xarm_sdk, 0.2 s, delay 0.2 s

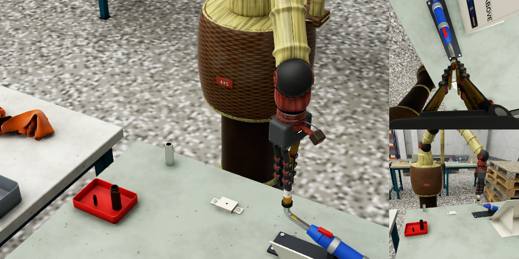R 600 424 220, 0 0 -100, 97 -24 0, 8. Base. Camera 1686 933 1209, -67 -47 -58, -56 83 -3
arm.set_servo_cartesian([599.7, 424.2, 220.4, 179.8, 0.1, 75.9])
arm.set_gripper_position(51)
base.move(0.0, 0.0, 0.0)

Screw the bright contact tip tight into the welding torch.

arm.set_servo_cartesian([597.0, 425.6, 220.3, 179.9, 0.1, 49.2])
arm.set_gripper_position(1)
base.move(0.1, 0.1, 0.0)
